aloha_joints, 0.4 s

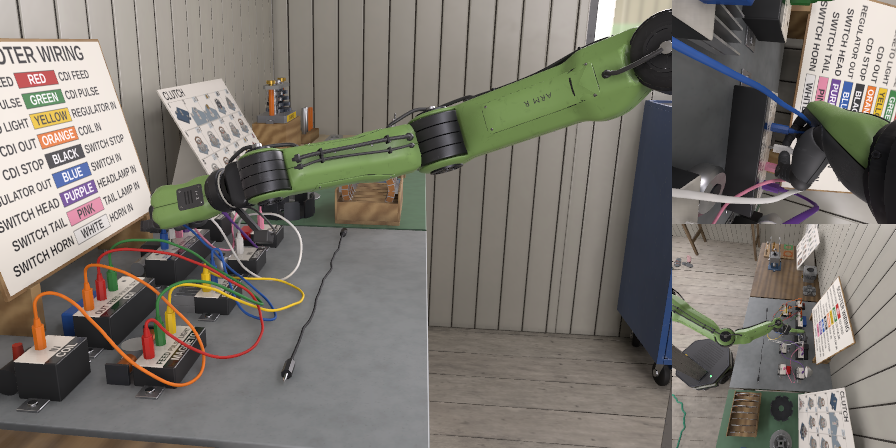R joints 7 66 62 -49 8, 388 -817 66, -35 -79 -50, 90 -43 5, 1, tips 17 34 106, 19 56 108, 6 45 63, -10 44 56. Torso joints 620. Base. Camera 991 3 358, -76 -59 -28, -62 79 0
[0.129, 1.145, 1.075, -0.864, 0.148, 0.01, 0.017, 0.034, 0.106, 0.019, 0.056, 0.108, 0.006, 0.045, 0.063, -0.010, 0.044, 0.056, 0.620, 0.000, 0.000, 0.000]

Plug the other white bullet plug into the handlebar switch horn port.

[0.117, 1.148, 1.078, -0.859, 0.156, 0.00, 0.019, 0.046, 0.101, 0.021, 0.044, 0.101, 0.006, 0.045, 0.063, -0.010, 0.044, 0.056, 0.620, 0.000, 0.000, 0.000]
